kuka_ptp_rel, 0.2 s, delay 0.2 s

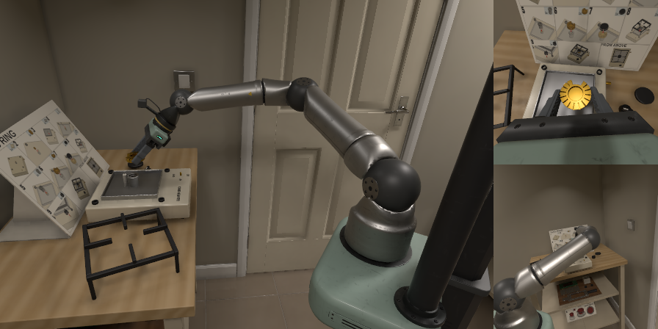R joints 41 72 77 79 125 -41 -22, 758 72 147, 46 51 -73, 75 -67 1, 56. Torso joints 550. Base. Camera 25 686 582, 43 -78 -45, -87 -50 4

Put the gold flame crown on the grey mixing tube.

PTP_REL {A1 -0.10, A2 -0.06, A3 -0.31, A4 0.93, A5 -0.35, A6 0.86, A7 0.72}
GRIP(46.4)
